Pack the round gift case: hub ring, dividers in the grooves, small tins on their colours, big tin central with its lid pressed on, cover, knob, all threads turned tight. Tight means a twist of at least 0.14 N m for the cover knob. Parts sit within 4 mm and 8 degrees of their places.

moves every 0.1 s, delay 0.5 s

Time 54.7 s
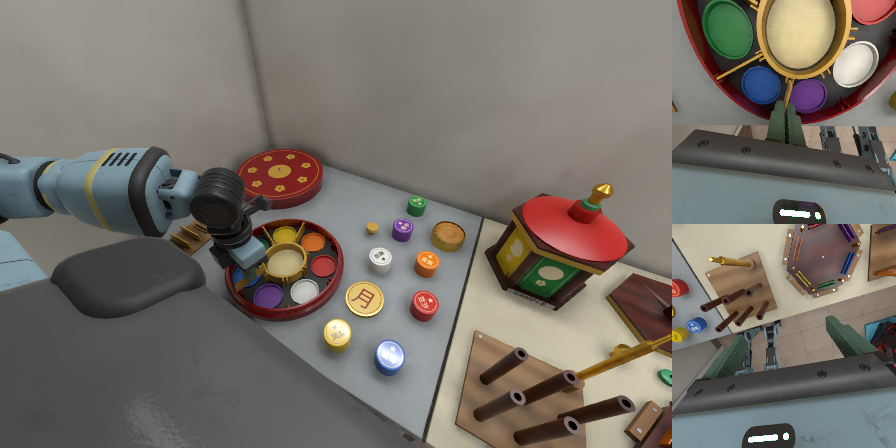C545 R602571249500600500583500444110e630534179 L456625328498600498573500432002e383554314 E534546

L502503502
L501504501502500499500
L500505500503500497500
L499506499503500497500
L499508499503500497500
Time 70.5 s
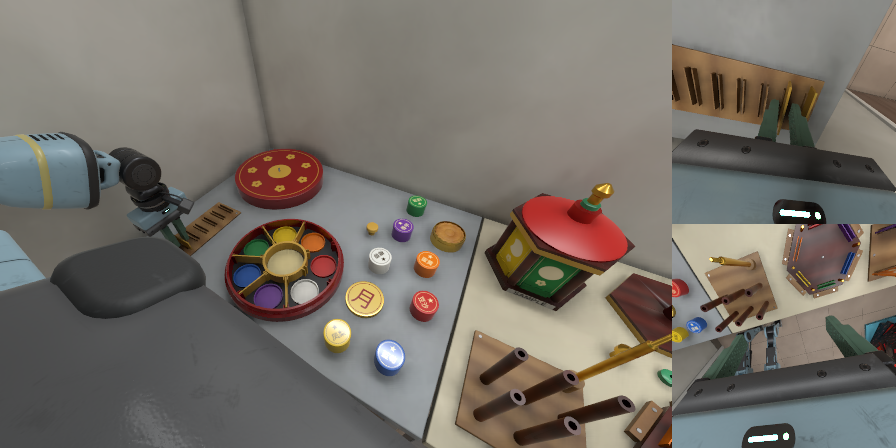C545 R602571249500600500583500444110e630534179 L403634361500600500450501413009e372543300 E534546

L501481500
L504473499
L510473496
L525482492
L539492488
L548498485
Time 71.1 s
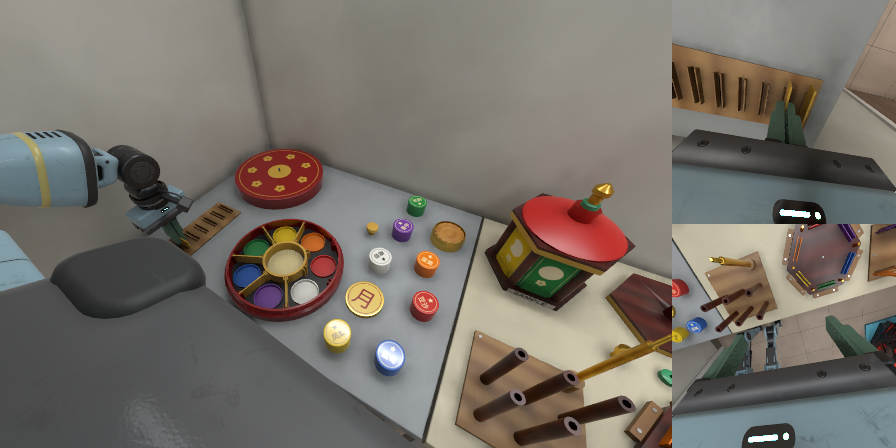C545 R602571249500600500583500444110e630534179 L403632361500600501450501413002e371543299 E534546

L551500484
L552500484
L552500483
L553500483
L552500484
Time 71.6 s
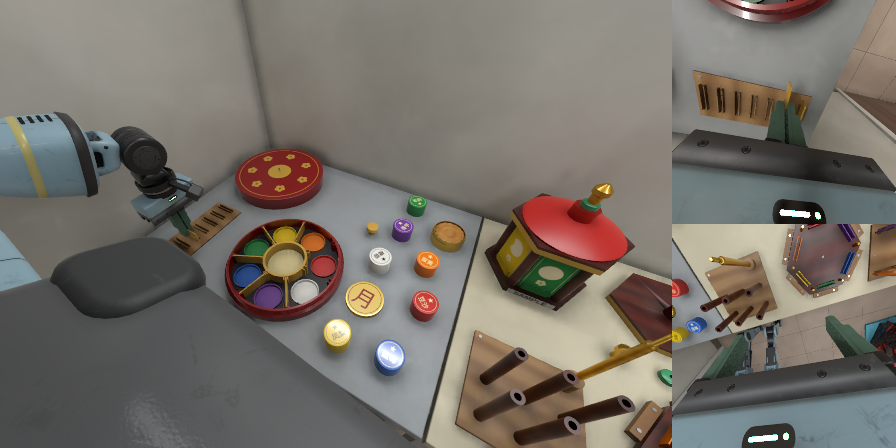C545 R602571249500600500583500444110e630534179 L416622357500600501450501413002e371541298 E534546

L553500484
L553500484e531518529
L553500483e535517529
L552500484e539517528
L552501484500500500500e542518526
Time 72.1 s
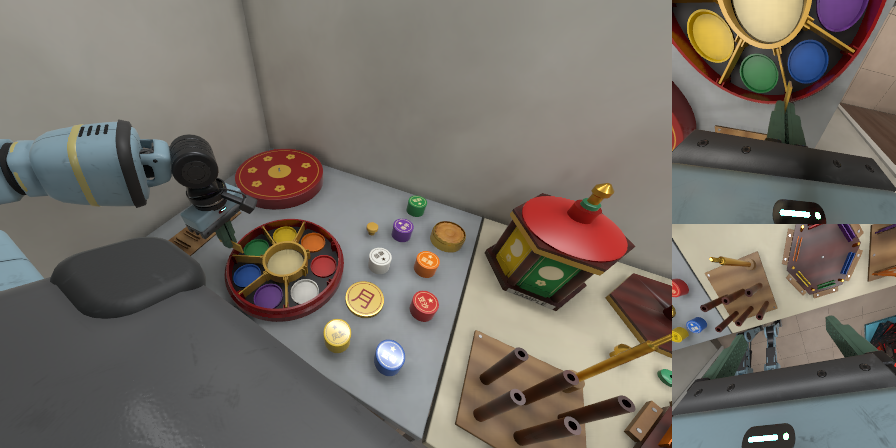C545 R602571249500600500583500444110e630534179 L447622347500600500450500413002e380551311 E534546

L551500484e546516524
L544500486
L534501489500500500500
L520503494
L509506497
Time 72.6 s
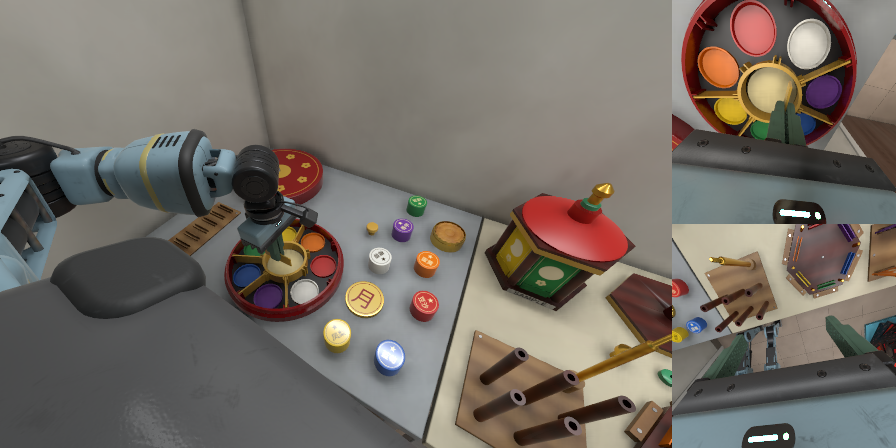C545 R602571249500600500583500444110e630534179 L475622338500600500450500413002e399561326 E534546

L502507499
L500506500
L500504500
L500503500
hold
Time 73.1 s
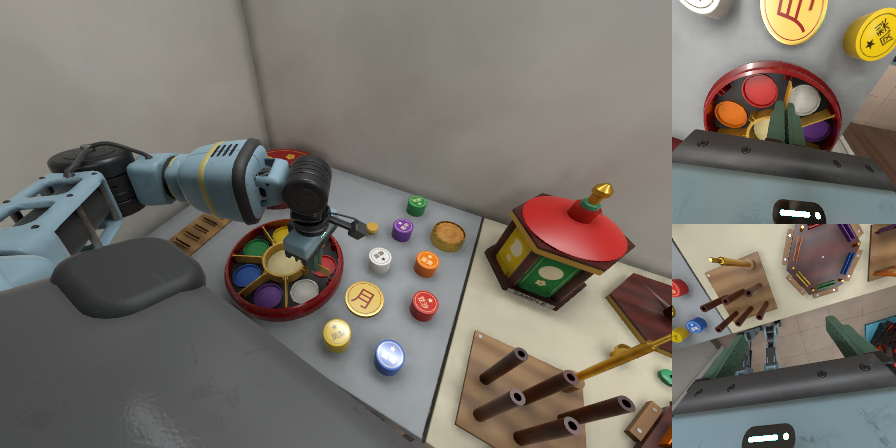C545 R602571249500600500583500444110e629534179 L491623333500600500450500413002e413565332 E534546

hold
hold
L501500501499501499500
L501500502498501497500
L501501501498501496500
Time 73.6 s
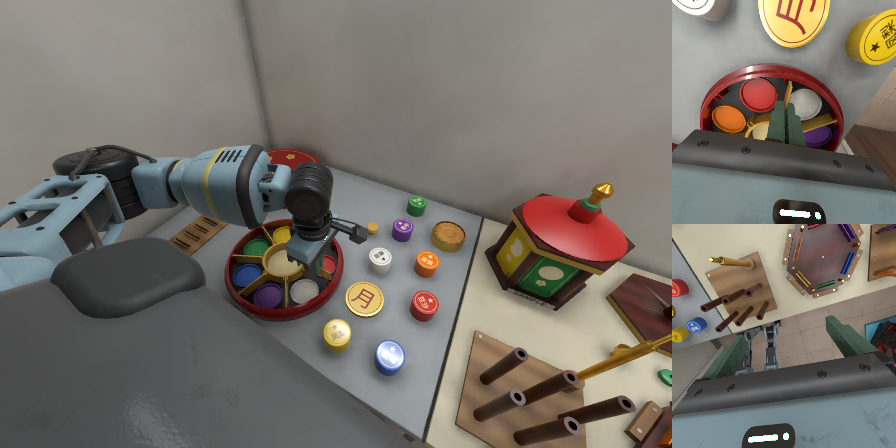C545 R602571249500600500583500444110e630534179 L491626333500600500450500413002e414567332 E534546

L501502500498501496500
L500503500
L499503501499500499500
L498503501
L498503501
L499504501501500501500
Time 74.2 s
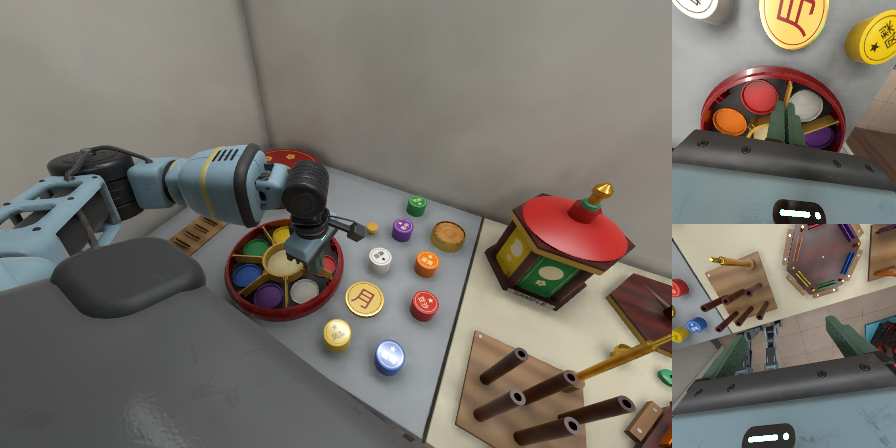C545 R602571249500600500583500444110e630534179 L492626333505600497449500414002e412567331 E534546

L500505500502499503500
L500507500503500504500
L500508500503500504500
L500509500
L500509500
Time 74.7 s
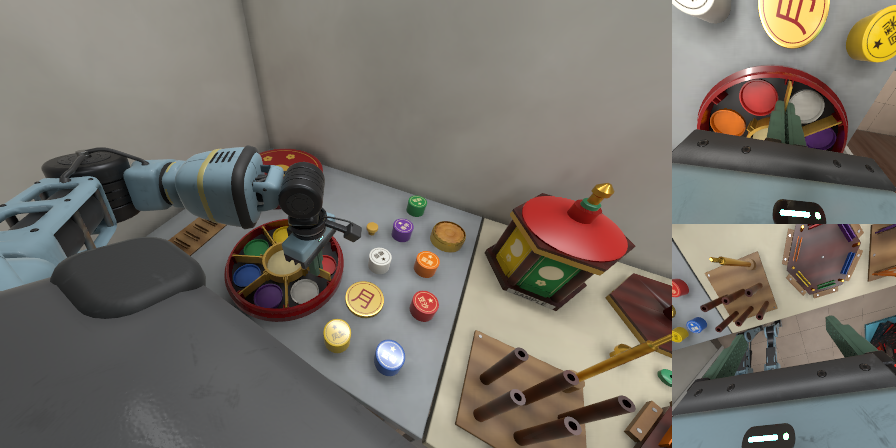C545 R602571249500600500583500444110e630534179 L491628334506600496449500414002e411567331 E534546

L500508500
L500507500
hold
hold
hold
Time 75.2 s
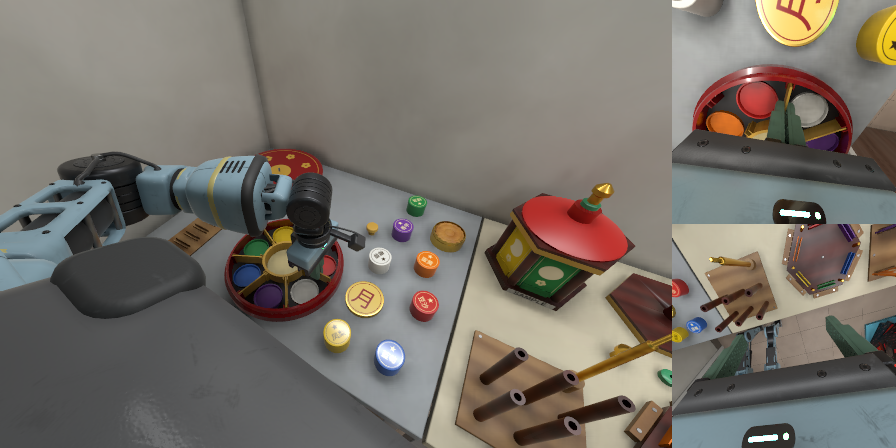C545 R602571249500600500583500444110e630534179 L491632334500600500449500414002e414569332 E534546

L500500500500500501513
hold
hold
hold
L500495500500500500505
L500487500
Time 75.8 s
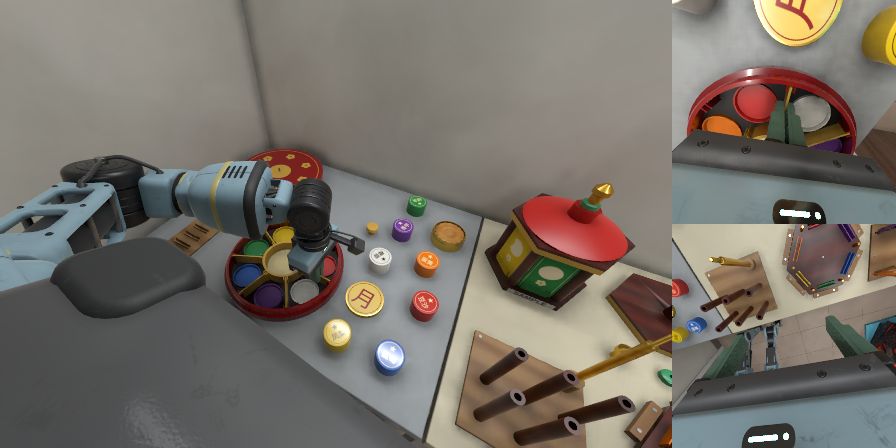C545 R602571249500600500583500444110e630534179 L491634334500600500449500414002e414570331 E534546

L495479501
L487475503
L474479506
L459490509
L450498511
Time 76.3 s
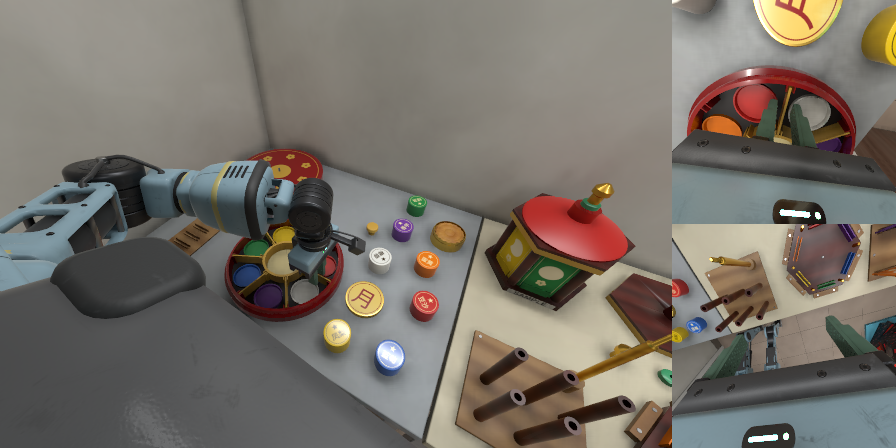C545 R602571249500600500583500444110e630534179 L491633334500600500449500414020e414570332 E534546

L448500511
L447500511
L447500512
L447500512
L447500512500499500500
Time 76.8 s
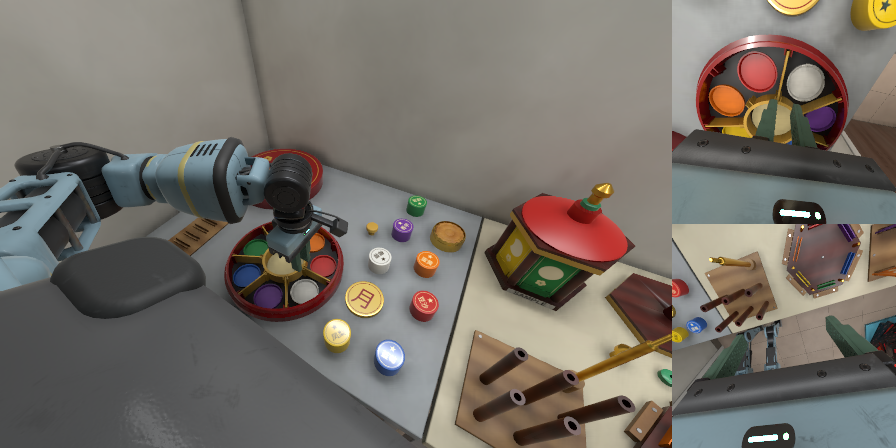C545 R602571249500600500583500444110e629534179 L480623336500600500449500414020e403563328 E534546

L448500511
L448500511
L448500512499500500500e482485474
L447500512
L448500512
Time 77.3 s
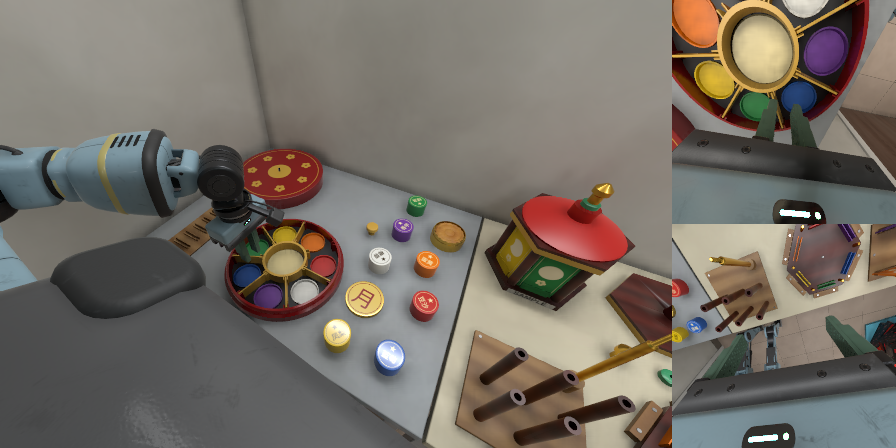C545 R602571249500600500583500444110e630534179 L448623343500600501449500414020e379550310 E534546

L447501511
L452501511
L460501509500499500500
L473502506
L487504503
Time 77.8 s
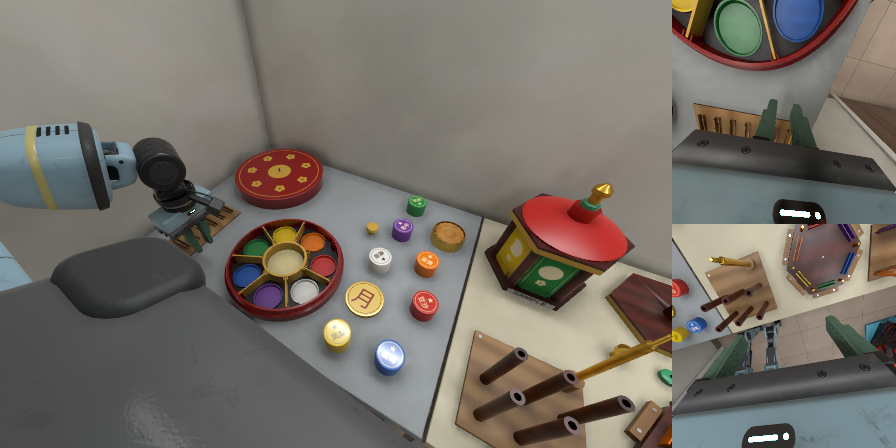C545 R602571249500600500583500444110e630534179 L420623350500600500450500414020e370541296 E534546

L496505501
L500505500
L501504500
L500503500
L500502500
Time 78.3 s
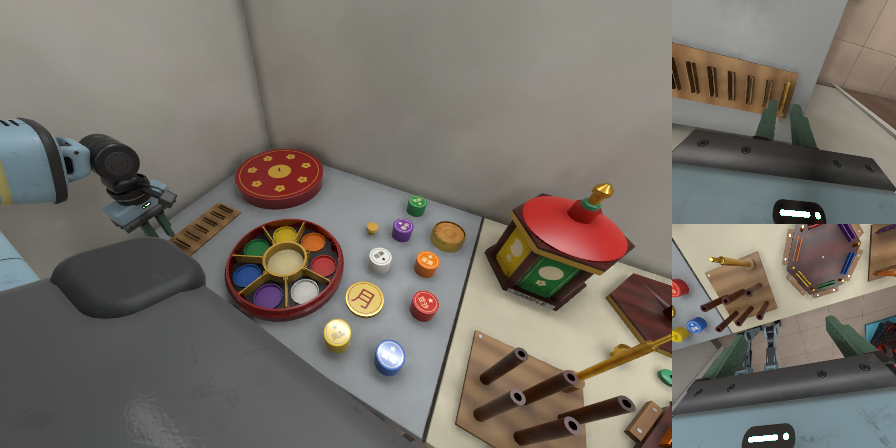C545 R602571249500600500583500444110e630534179 L400624354500600500450500413020e368538291 E534546

hold
hold
hold
L500504500
L500508501
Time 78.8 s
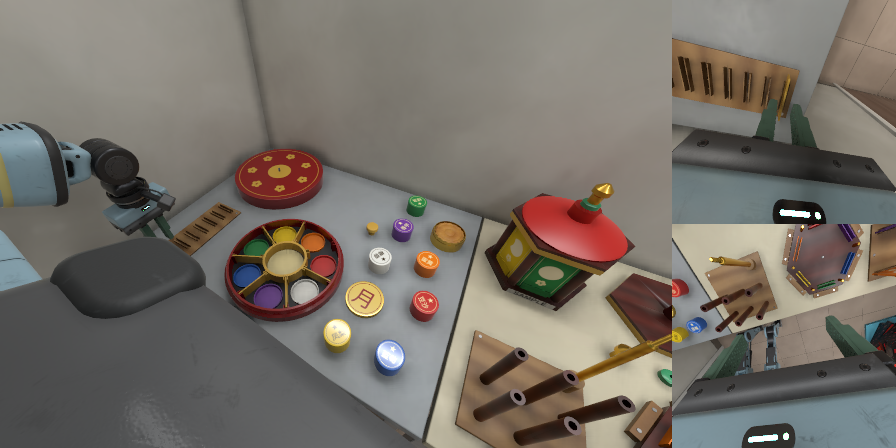C545 R602571249500600500583500444110e630534179 L399626354500600500450500413020e368538292 E534546

L500513501
L500516500
L501514500
L501509500
L500504500
hold
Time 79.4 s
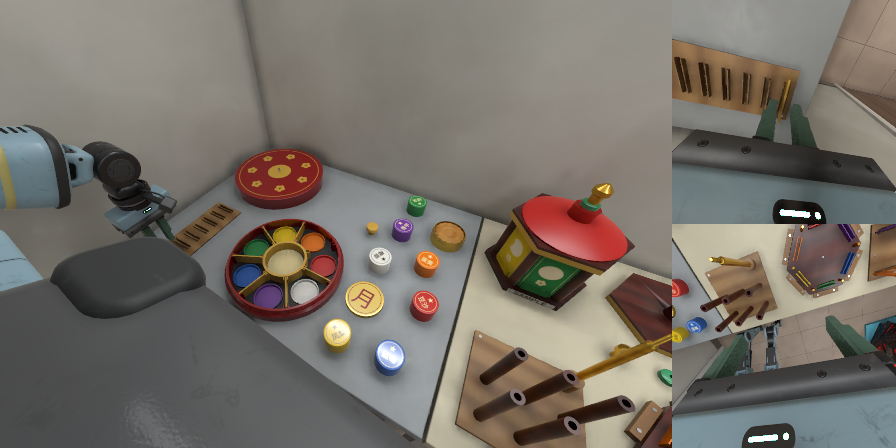C545 R602571249500600500583500444110e630534179 L399628354500600500450500413020e368539293 E534546

hold
L500500500500501500480
hold
hold
hold
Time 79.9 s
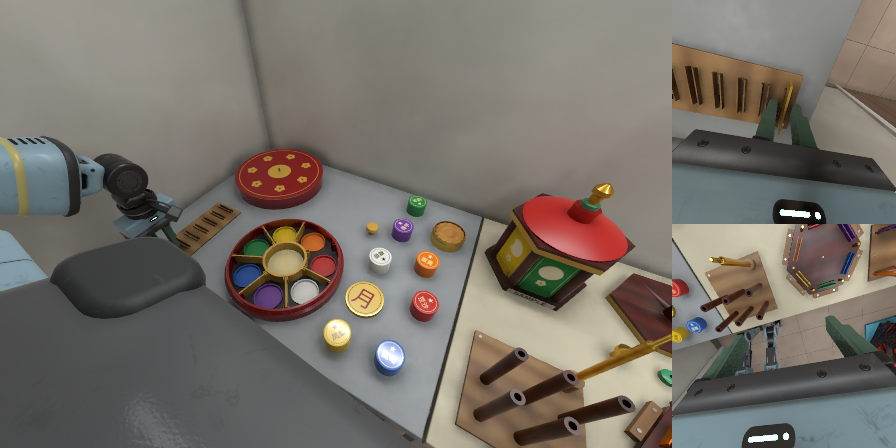C545 R602571249500600500583500444110e630534179 L399634354500600500450500413020e369540295 E534546

hold
hold
L500491500
L500481500
L504473500500498500500
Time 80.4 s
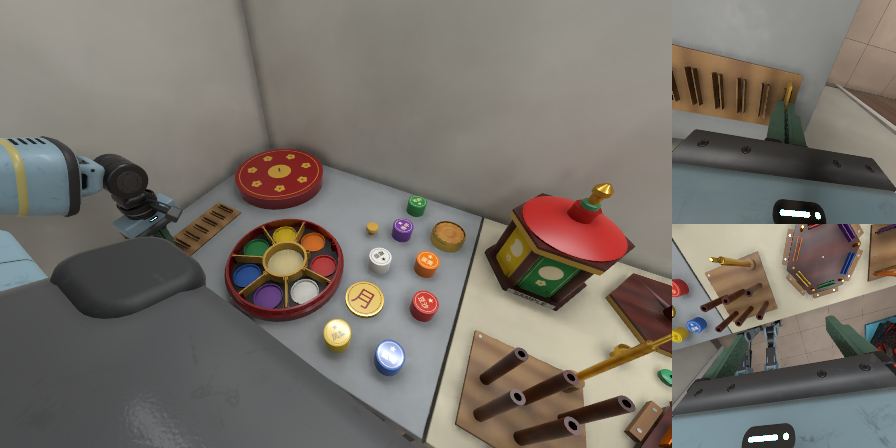C545 R602571249500600500583500444110e630534179 L399634354500600500450500414002e369540295 E534546

L511473499500497500500e496499492
L526481499500493500500
L541492500500489500500
L550499500500486500500
L555500499500485500500
L555500499500485500500
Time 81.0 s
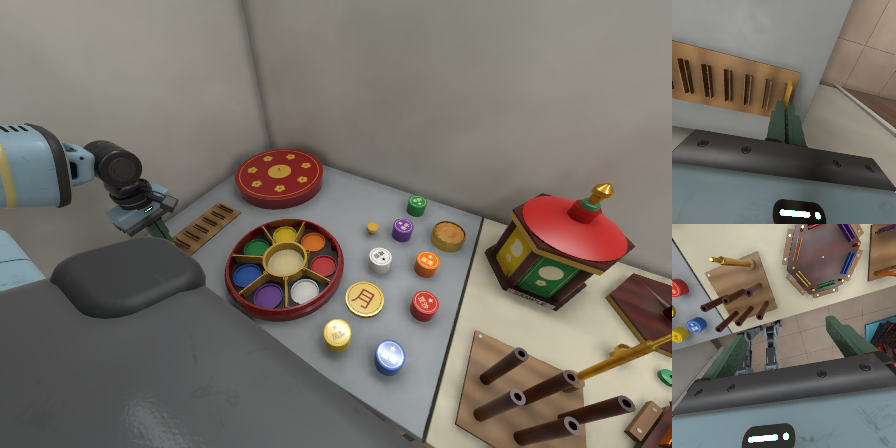C545 R602571249500600500583500444110e630534179 L400625354500600500451500413002e368538293 E534546

L556500499500485500500
L555500499500485499500
L556500499500484499500
L555500500500484500500
L555500499500485500500
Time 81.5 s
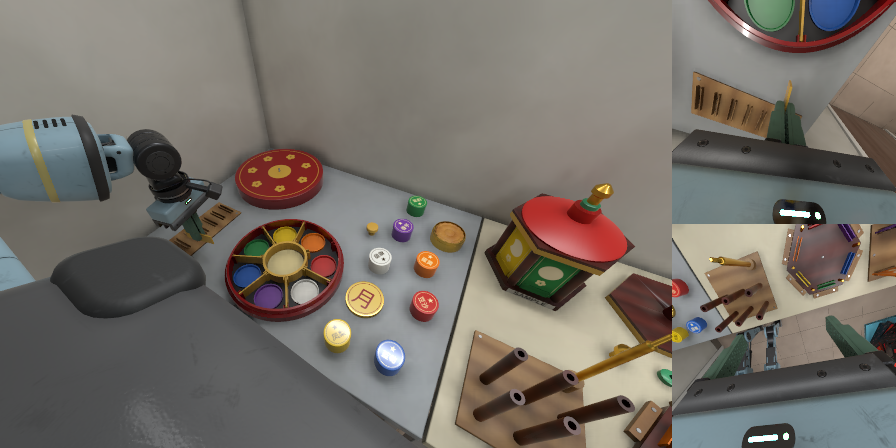C545 R602571249500600500583500444110e630534179 L427622354500600500475500403002e374545303 E534546

L556500500501485500500
L556500499501484500500e541515528
L556499499500484500500
L554499499500485499500
L547500499500487499500
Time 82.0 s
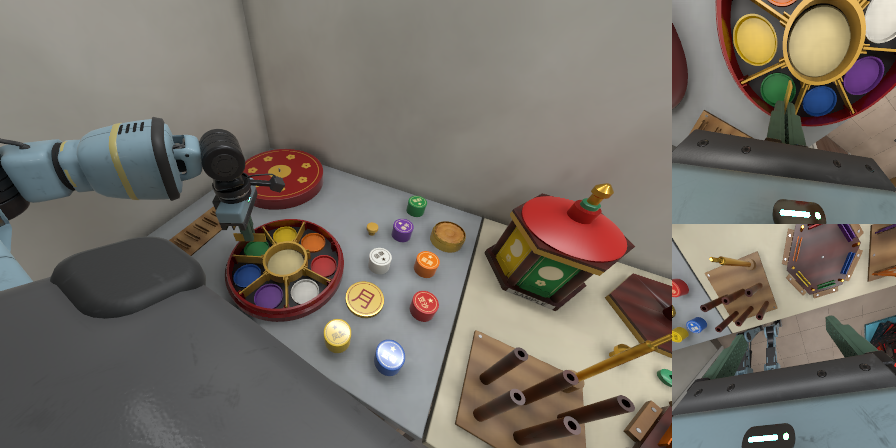C545 R602571249500600500583500444110e630534179 L457622353500600500503500400002e389556319 E534546

L538501500501489500500
L522503500500494500500
L510506500500497500500
L502507500
L500506500
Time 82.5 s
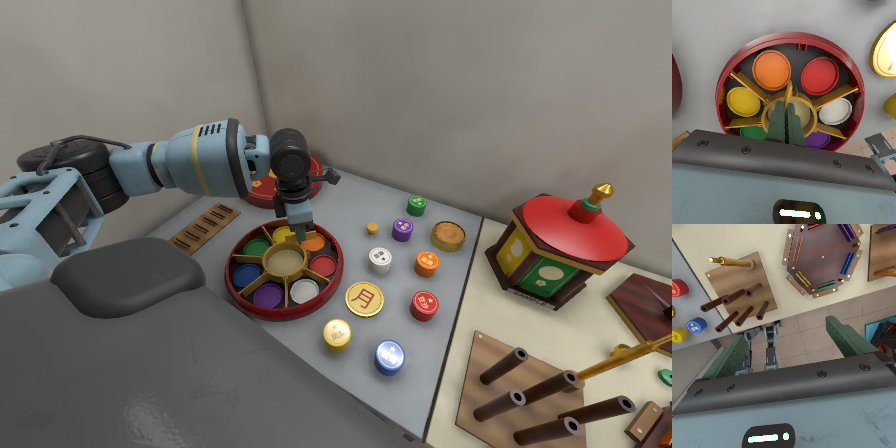C545 R602571249500600500583500444110e629534179 L486622353500600500530500405002e412564332 E534546

L500504500
L500502500
hold
hold
L500501501501501498500
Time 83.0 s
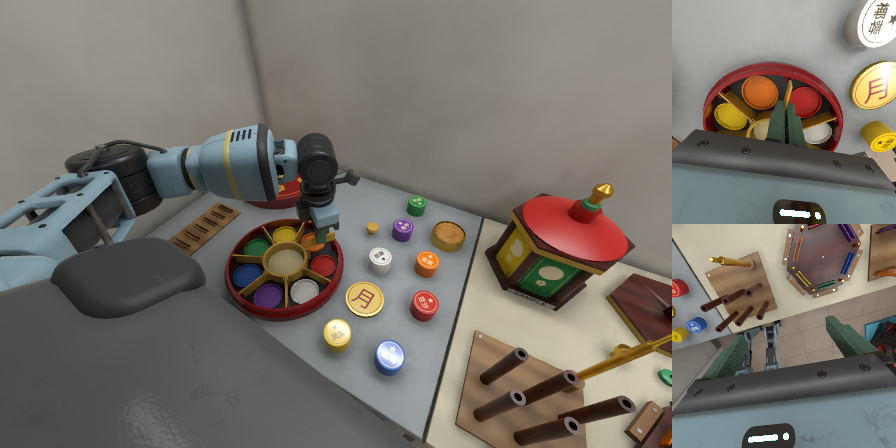C545 R602571249500600500583500444110e630534179 L492624353500600500537500407002e418566334 E534546

L500502501501501496500
L501503501501500496500
L501503500502500496500
L500503500
L499503500
L498504499
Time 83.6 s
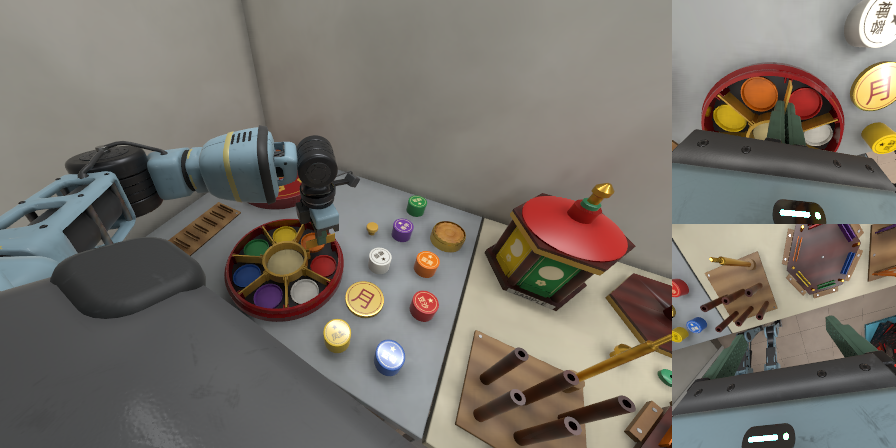C545 R602571249500600500583500444110e629534179 L492625353502600501536500407002e416567333 E534546

L498504499
L499504499499500501500
L500505500498500503500
L500507500498500504500
L500508500499500504500
